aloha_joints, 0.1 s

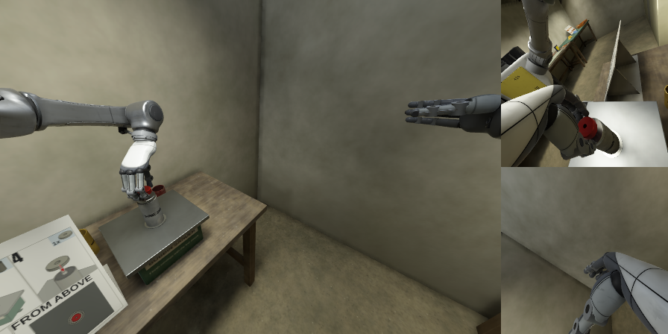R joints 21 65 46 117 -104 80 -79, 507 -415 1229, 67 73 -11, 72 -68 -13, 104, tips 9 -10 133, 25 112 135, 7 113 135, -11 113 131. L joints 110 56 -120 67 -42 110 16, 586 290 984, -1 0 -100, 100 -5 -1, 46, tips 14 -20 134, 25 -82 135, 6 -82 135, -11 -82 132. Torso joints 579. Base. Camera 146 -9 1303, 87 -7 -50, -8 -100 0
[1.918, 0.977, -2.094, 1.168, -0.738, 1.929, 0.282, 0.44, 0.014, -0.020, 0.134, 0.025, -0.082, 0.135, 0.006, -0.082, 0.135, -0.011, -0.082, 0.132, 0.371, 1.141, 0.795, 2.042, -1.823, 1.400, -1.388, 1.00, 0.009, -0.010, 0.133, 0.025, 0.112, 0.135, 0.007, 0.113, 0.135, -0.011, 0.113, 0.131, 0.579, 0.000, 0.000, 0.000]

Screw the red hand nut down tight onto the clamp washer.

[1.899, 1.057, -2.132, 1.184, -0.513, 1.789, 0.664, 0.43, 0.014, -0.022, 0.134, 0.025, -0.081, 0.135, 0.006, -0.082, 0.135, -0.011, -0.081, 0.132, 0.373, 1.143, 0.795, 2.040, -1.821, 1.401, -1.387, 1.00, 0.009, -0.010, 0.133, 0.025, 0.112, 0.135, 0.007, 0.113, 0.135, -0.011, 0.113, 0.131, 0.578, 0.000, 0.000, 0.000]
